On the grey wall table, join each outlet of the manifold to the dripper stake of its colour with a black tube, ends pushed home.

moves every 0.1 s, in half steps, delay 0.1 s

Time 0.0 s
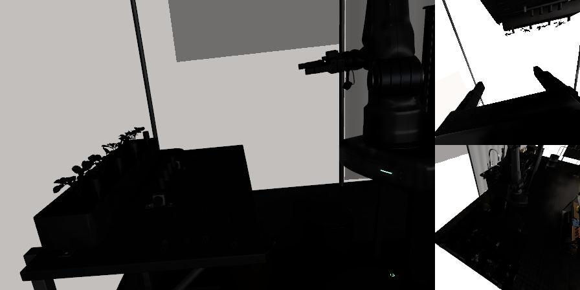C516 R579520527401507508492510401110e627442482

hold
B502500495
B508498483
R498500499 B516496467
B523494453
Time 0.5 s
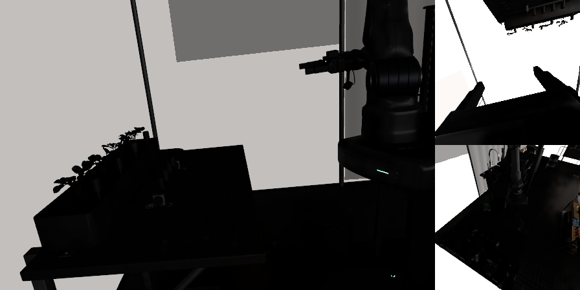C516 R579520529401507512489510401110e626442482

B529493441
B532492433
B532491433
B531491434
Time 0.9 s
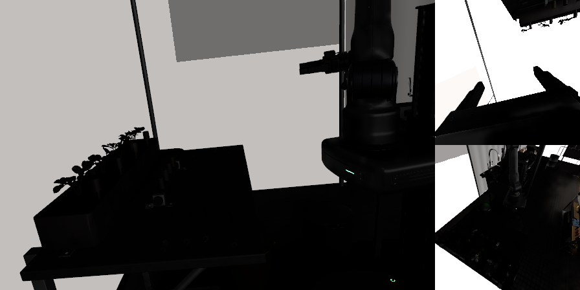C516 R579520536405507530471510405110e618442482

B528492440
B522494452
B517496465
B508499483
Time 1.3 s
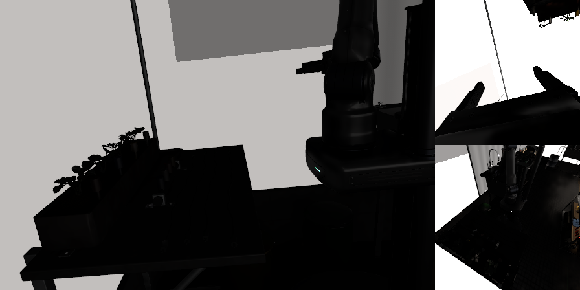C516 R581520544411508545456510411110e610442484

hold
hold
hold
hold
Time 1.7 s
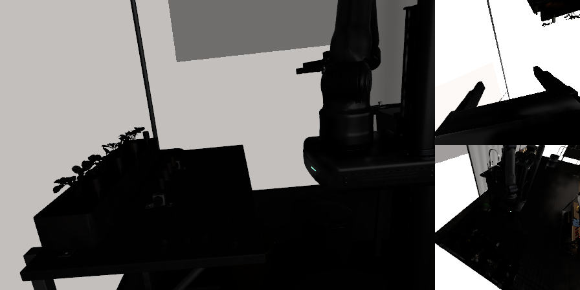C516 R582520544412507547454510412110e608442484

hold
R499502498
R500512500e500512500
R498522501e499524498
R498532501e499534498
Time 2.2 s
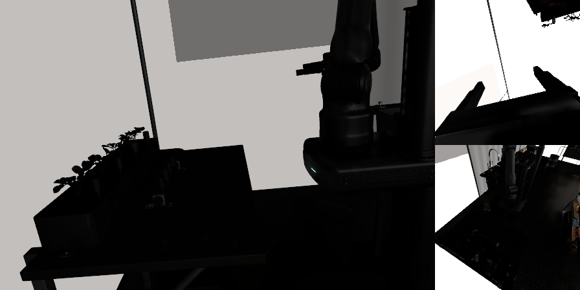C516 R582522544412507547454510412110e609443484

R497542500e501540502
R499550498e506546508
R499550498e506544508
R500542500e502542503
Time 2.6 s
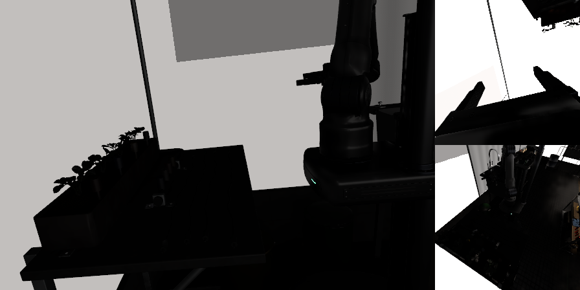C516 R582532544412507547454510412110e609451485

R498538501e499540498
R497540500e499540498
R499542498e500542500
R500542500e501542502
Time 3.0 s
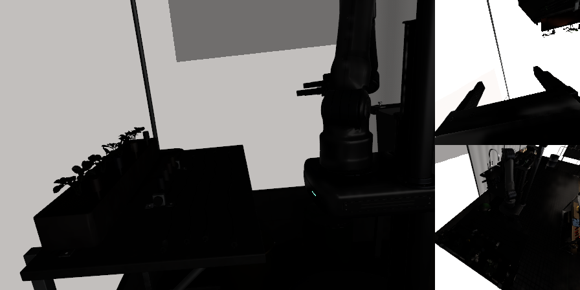C516 R582541544412507547454510412110e610460486

R500538500e499540498
R497540500e499540498
R497540500e500540500
R500538500e499540498
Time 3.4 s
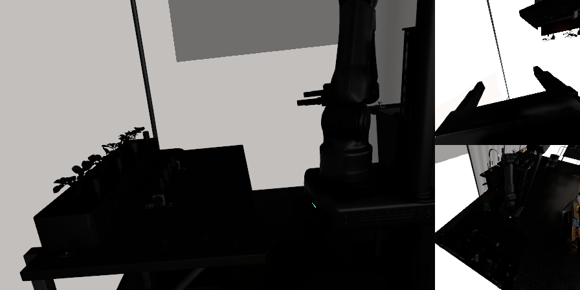C516 R582550544412507547454510412110e610469486

R500538500e499540498
R497540500e500540500
R497538500e499538498
R500538500e499538498
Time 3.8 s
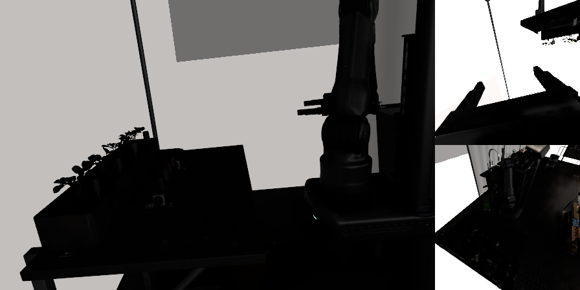C516 R582559544412507547454510412110e610478486

R500540500e500540500
R499538498e498540497
R499528498e492536489
R498516501e492524489
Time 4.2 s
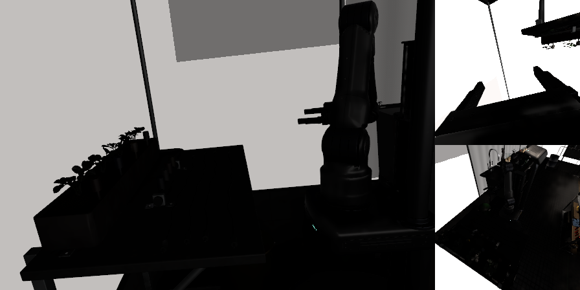C516 R582567544412507547454510412110e609487485

R498506501
hold
hold
hold
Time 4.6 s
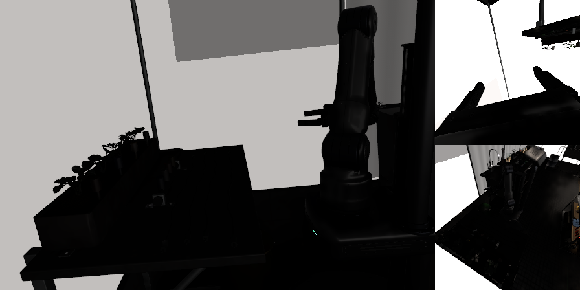C516 R582568544412507547454510412110e608490484

R496500501500498500460
R478490501499492498460
R456478500495484496460
R430472499492474493460
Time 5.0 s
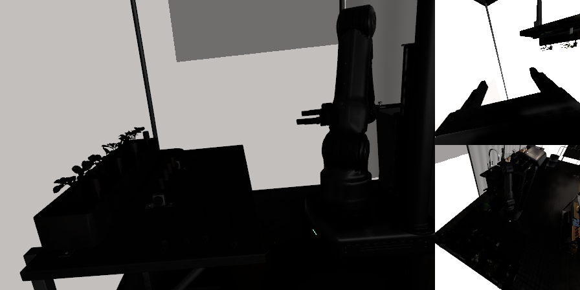C516 R579567544410509543458510410090e607490484

R412468498492468493460
R397470491493464490460
R385474482492458489460
R381478473493458488468
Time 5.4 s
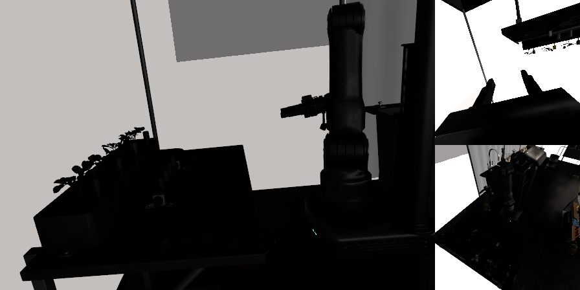C516 R558560543403517518483506402054e598487479

R384482466495460489500
R387486457496460488500
R388490448496460488500
R396494442497464490500
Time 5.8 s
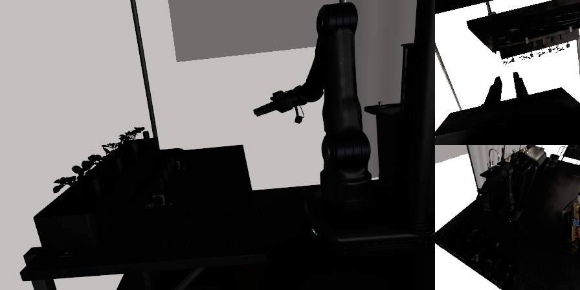C516 R533557535404526487514502401026e591487478

R397496437500464490500
R401500429502464489500
R405502421502466489500
R410502414500466490500
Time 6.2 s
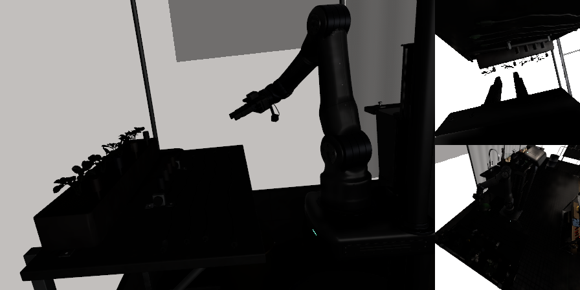C516 R510556521414534462540500408026e585487478

R417504410503466490500
R424506407504468492500
R431508402504470492500
R434508397504470492500
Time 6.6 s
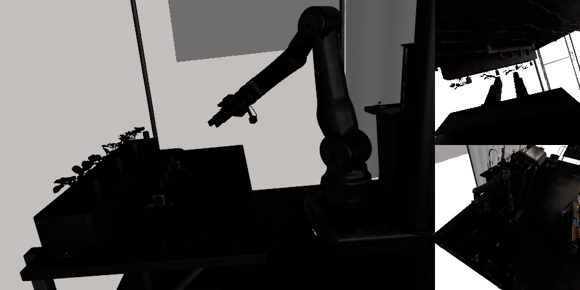C516 R492557501428541443561498421026e579487477

R442510394505470494500
R449512389505472494500
R453514385504472495500
R463514388505472496500
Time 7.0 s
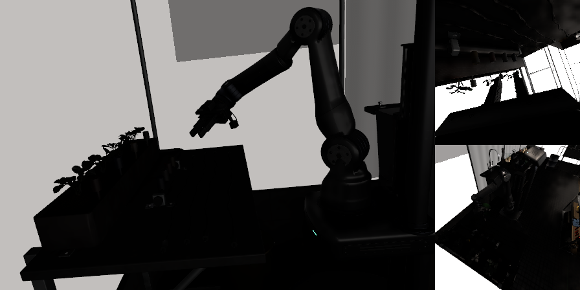C516 R480559477445547431577497436026e572488475

R469516386505474496500
R475516382506474498500
R483518381506476498500
R489520379506476498500
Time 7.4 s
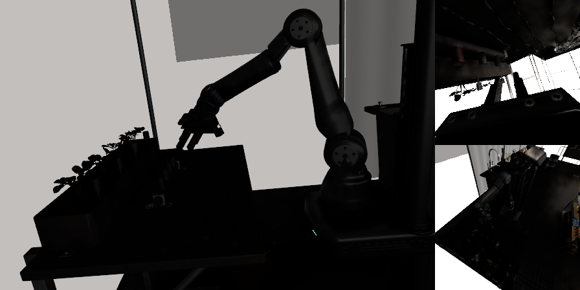C516 R473563451461551424588498453026e565489471

R495522382504476499500
R503524379504476499500
R509524380504476499500
R514526383504478499500
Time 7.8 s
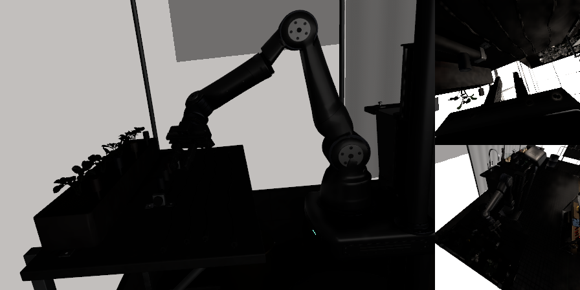C516 R472568424476555420595498470026e559491465

R520528389504478502500
R525530395504480502500
R526528407503482500500
R525526425501486502500
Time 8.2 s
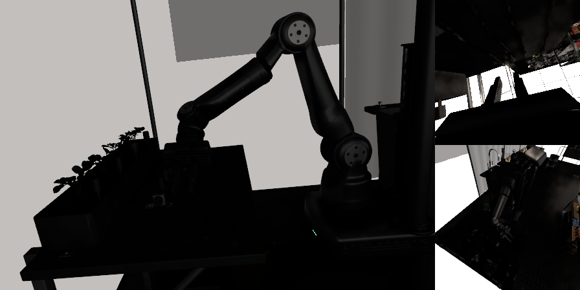C516 R476574400488558419599500485026e555493457

R519520449501490502500
R511510475
R504502492
hold
